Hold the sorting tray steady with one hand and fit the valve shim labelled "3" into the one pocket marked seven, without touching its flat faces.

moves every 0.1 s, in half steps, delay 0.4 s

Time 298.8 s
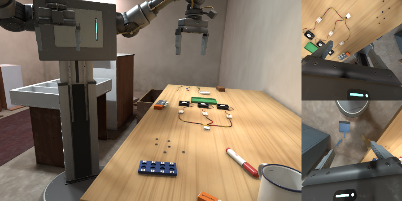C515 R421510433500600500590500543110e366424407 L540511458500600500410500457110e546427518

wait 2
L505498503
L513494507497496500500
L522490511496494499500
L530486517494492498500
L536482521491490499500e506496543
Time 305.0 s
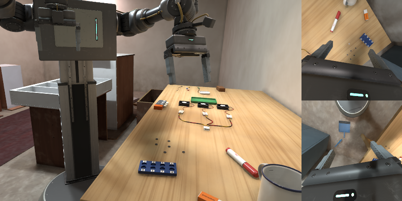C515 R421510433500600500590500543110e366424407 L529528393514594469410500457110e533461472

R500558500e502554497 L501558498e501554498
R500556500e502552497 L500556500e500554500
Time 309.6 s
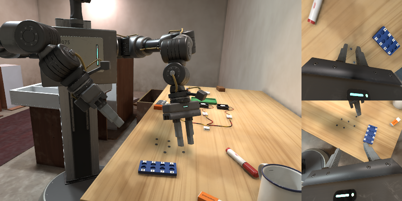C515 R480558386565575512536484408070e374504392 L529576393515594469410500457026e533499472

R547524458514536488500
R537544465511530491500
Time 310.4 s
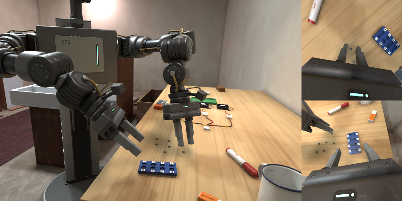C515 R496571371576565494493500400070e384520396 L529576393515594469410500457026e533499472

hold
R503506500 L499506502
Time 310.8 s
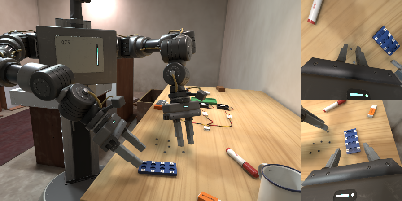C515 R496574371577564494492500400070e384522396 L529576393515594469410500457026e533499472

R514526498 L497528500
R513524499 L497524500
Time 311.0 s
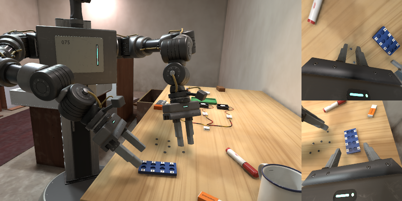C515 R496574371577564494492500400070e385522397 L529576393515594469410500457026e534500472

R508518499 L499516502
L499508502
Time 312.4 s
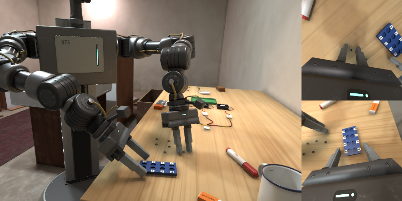C515 R499580371576564494492500400070e389525399 L528582393515594469410500457026e534504471

R498500499500500500492
L500500500
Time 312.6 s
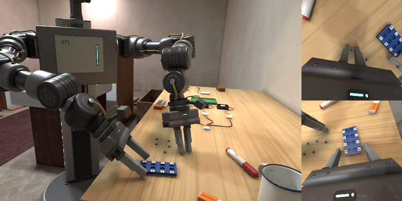C515 R499580371576565494492500400055e389525399 L529582393515594469410500457009e534504472

L500492500
L497482498500502500500
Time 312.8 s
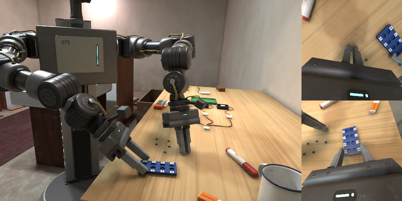C515 R499580371576565494492500400050e389525399 L529582393515594469410500457009e534504471

L489464485500506500500
L478456469500512500500
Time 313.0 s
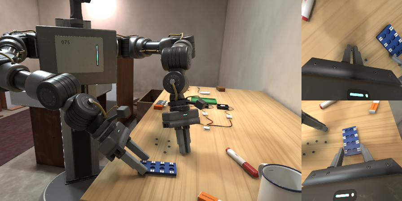C515 R499580371576565494492500400050e389525399 L529582393515594469410500457009e534504471

L460464442500520500500
L447480423500528500500e426484445
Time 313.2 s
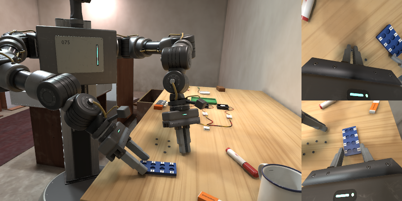C515 R499580371576565494492500400050e389525399 L529581393514594469410500457009e534503471

L438492411500532500500
L438496411500532497500
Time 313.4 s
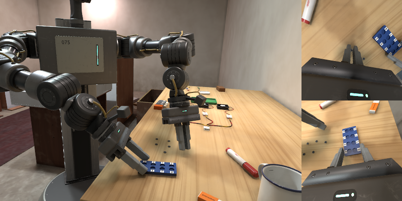C515 R499580371576565494492500400050e389525399 L527577390513594468408499460009e531501470

L446504424500528497500
L459514441498522499500
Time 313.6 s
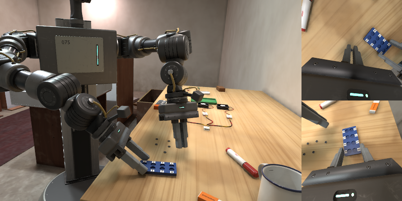C515 R499580371576565494492500400050e389525399 L522575383510594467405499469009e524499464

L476522465500512500500
L492522484498506499500
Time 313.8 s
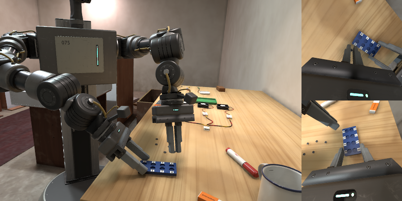C515 R499580371576565494492500400050e389525399 L515574374506594467402500480009e513499457

L501514496
L503506500
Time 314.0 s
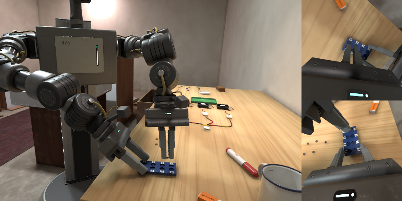C515 R499580371576565494492500400050e389525399 L510576366503594466401500489009e502502452

hold
hold
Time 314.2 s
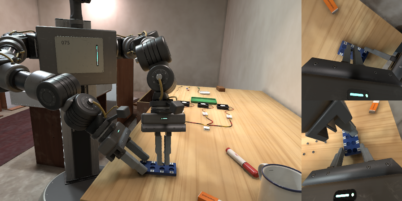C515 R499580371576565494492500400050e389525399 L509578365503594466400500491009e497505450

hold
L500504500
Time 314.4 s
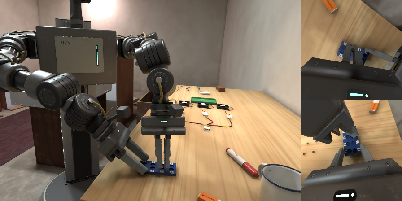C515 R499580371576565494492500400050e389525399 L510578365503594466400500491009e497505450

L502508501
L499510502
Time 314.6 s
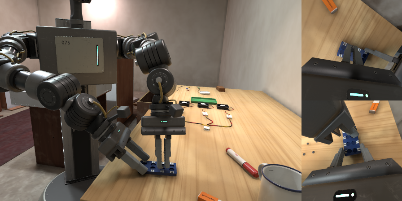C515 R499580371576565494492500400050e389525399 L510578365503594466400500491009e497505450

L500508500
L500506500
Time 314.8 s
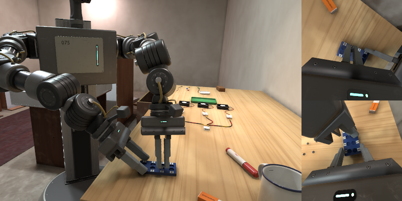C515 R499580371576565494492500400050e389525399 L510579365503594465400500491009e497505450

hold
L499504502
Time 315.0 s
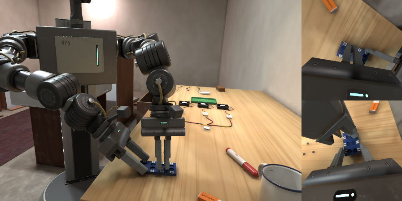C515 R499580371576565494492500400050e389525399 L510580365504594465400500491009e498506450

hold
hold
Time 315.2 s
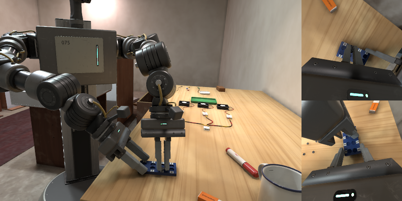C515 R499580371576565494492500400050e389525399 L510580365504594465400500491009e497506450

hold
L499502502
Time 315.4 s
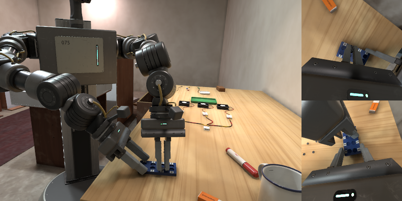C515 R499580371576565494492500400050e389525399 L510580365504594465400500491009e498506450

L499500504
hold
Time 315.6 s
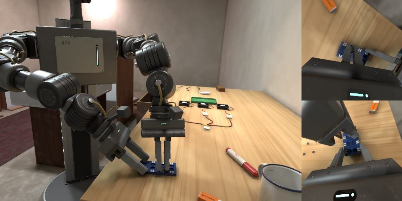C515 R499580371576565494492500400050e389525399 L510580365504594465400500491009e498506450

hold
hold
L500500500500500500506
